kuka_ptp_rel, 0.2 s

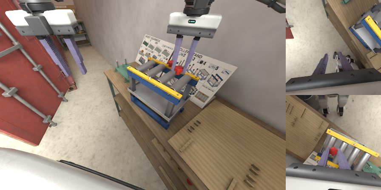R joints 114 5 -89 58 -71 105 -112, 514 -25 337, 0 0 -100, 22 98 0, 32. L joints 133 64 -102 103 -65 112 -115, 379 342 346, 0 0 -100, 39 -92 0, 46. Torso joints 400. Base. Head 15 45. Camera 148 22 531, 68 19 -71, 27 -96 0

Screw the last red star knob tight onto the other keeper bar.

R: GRIP(0.0)
L: PTP_REL {A1 -0.01, A2 -0.06, A3 -0.01, A4 -0.02, A5 0.01, A6 -0.01, A7 0.02}
SET_base({forward 0.0, left 0.0, turn_left 5.41})
